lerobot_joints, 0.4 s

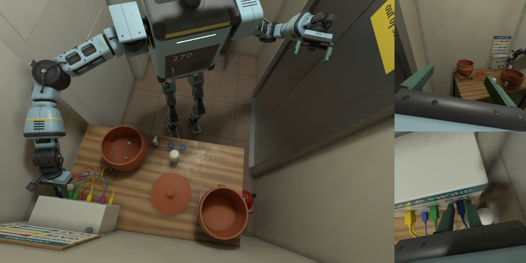R joints 79 80 -85 67 -98 37 20, 485 -731 171, 51 -26 -82, -46 -89 -1, 26. L joints -1 48 60 121 121 -70 135, 342 434 484, 72 -69 -7, -69 -70 -19, 110. Torso joints 492. Base. Camera 725 -266 1103, -32 19 -93, 34 94 7
{"right_j1.pos": 79.4, "right_j2.pos": 80.4, "right_j3.pos": -85.1, "right_j4.pos": 66.7, "right_j5.pos": -97.7, "right_j6.pos": 37.3, "right_j7.pos": 20.3, "right_grip.pos": 23, "left_j1.pos": -1.5, "left_j2.pos": 48.3, "left_j3.pos": 60.0, "left_j4.pos": 121.3, "left_j5.pos": 121.5, "left_j6.pos": -70.0, "left_j7.pos": 135.0, "left_grip.pos": 100, "t1.pos": 491.8, "forward.pos": 0.0, "left.pos": 0.0, "turn_left.pos": 0.0}

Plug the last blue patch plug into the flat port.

{"right_j1.pos": 80.4, "right_j2.pos": 84.1, "right_j3.pos": -84.3, "right_j4.pos": 72.5, "right_j5.pos": -100.0, "right_j6.pos": 39.1, "right_j7.pos": 22.6, "right_grip.pos": 23, "left_j1.pos": -1.5, "left_j2.pos": 48.2, "left_j3.pos": 60.2, "left_j4.pos": 121.3, "left_j5.pos": 121.5, "left_j6.pos": -70.1, "left_j7.pos": 135.0, "left_grip.pos": 100, "t1.pos": 491.8, "forward.pos": -0.2, "left.pos": 0.1, "turn_left.pos": 0.0}
